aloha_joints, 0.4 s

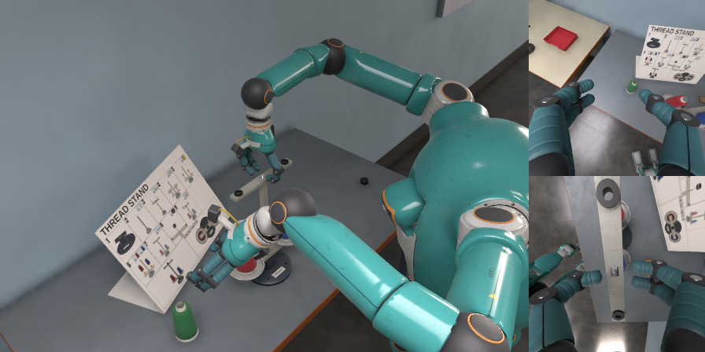R joints 110 47 -78 86 106 -91 99, 497 -76 343, 0 3 -100, 80 -60 -2, 37, tips 0 -28 129, 12 26 130, -12 26 130. L joints 98 95 -68 117 -97 59 -49, 542 301 434, 70 -14 -70, -19 -98 0, 64, tips 0 41 145, 12 -40 147, -12 -40 147. Torso joints 471. Base. Camera 324 874 1088, 14 -78 -61, -99 -13 -5
[1.714, 1.662, -1.190, 2.036, -1.698, 1.031, -0.849, 0.51, 0.000, 0.041, 0.145, 0.012, -0.040, 0.147, -0.012, -0.040, 0.147, 1.925, 0.828, -1.358, 1.506, 1.853, -1.585, 1.735, 0.29, 0.000, -0.028, 0.129, 0.012, 0.026, 0.130, -0.012, 0.026, 0.130, 0.471, 0.000, 0.000, 0.000]

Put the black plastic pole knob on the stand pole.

[1.716, 1.661, -1.188, 2.037, -1.699, 1.034, -0.848, 0.51, 0.000, 0.041, 0.145, 0.012, -0.040, 0.147, -0.012, -0.041, 0.147, 1.990, 1.014, -1.298, 1.592, 1.891, -1.542, 1.839, 0.29, 0.000, -0.027, 0.129, 0.012, 0.026, 0.130, -0.012, 0.026, 0.130, 0.471, 0.000, 0.000, 0.000]
